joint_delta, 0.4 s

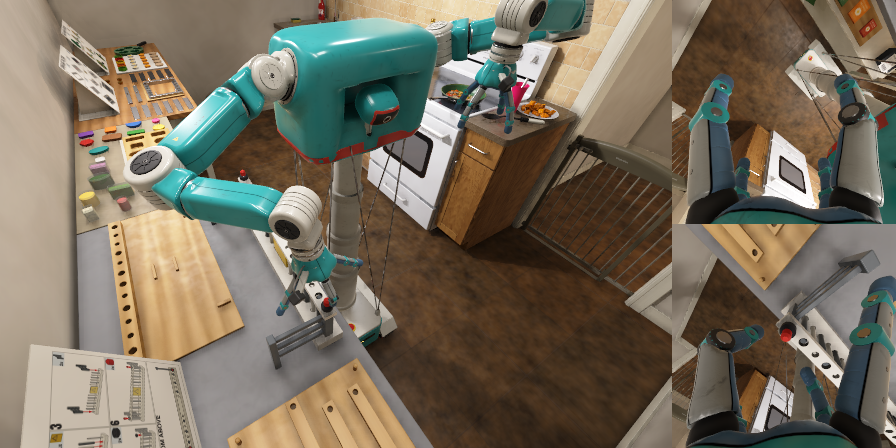R joints 31 68 -31 110 -102 85 40, 421 -355 227, 9 17 -98, -100 3 -9, 61, tips 0 -37 123, 96 0 109, 0 37 123, -94 0 111. L joints 97 57 -63 122 -67 96 -2, 330 151 446, 0 0 -100, 0 -100 0, 126, tips 0 73 123, 73 0 123, 0 -73 123, -73 0 123. Torso joints 666. Base. Camera 738 -544 764, -60 41 -69, 54 84 3

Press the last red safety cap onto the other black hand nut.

R507562548486574526455499t500500500i500500500m500500501r497500497 B500500500
